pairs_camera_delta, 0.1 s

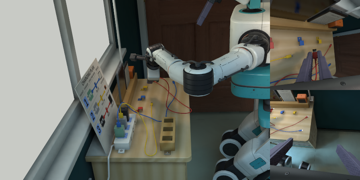R 335 -354 1622, -43 84 35, 18 -30 94, 128. L 68 -50 1430, -5 36 93, -2 -93 36, 15. Camera 709, -10 -89 -44

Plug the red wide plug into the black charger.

R: position x=+0 y=+0 z=+0 | L: position x=-6 y=+12 z=-35 rotation rx=-0.9 ry=-3.6 rz=-14.8 grip=-15
